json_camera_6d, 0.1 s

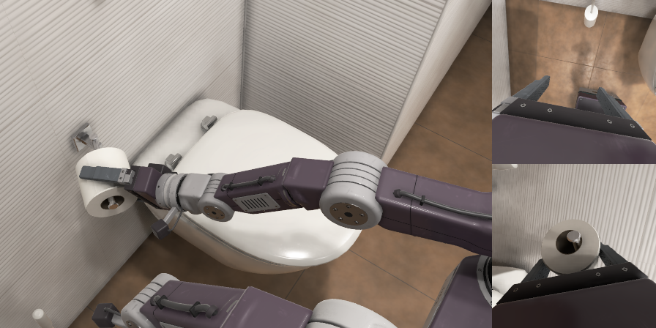R -277 37 1053, -90 -8 44, -38 -38 -84, 94. L -128 329 807, -12 63 77, 59 -58 56, 110. Camera 1075, 4 -57 -82
{"right": {"position": [-0.277, 0.037, 1.053], "rotation": [-0.237, 0.920, -0.312, -0.378, -0.383, -0.843], "gripper": 0.094}, "left": {"position": [-0.128, 0.329, 0.807], "rotation": [-0.799, -0.523, 0.297, 0.589, -0.579, 0.564], "gripper": 0.110}}

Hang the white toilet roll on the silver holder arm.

{"right": {"position": [-0.277, 0.037, 1.053], "rotation": [-0.238, 0.920, -0.312, -0.378, -0.383, -0.843], "gripper": 0.110}, "left": {"position": [-0.128, 0.329, 0.807], "rotation": [-0.799, -0.523, 0.297, 0.589, -0.579, 0.564], "gripper": 0.110}}
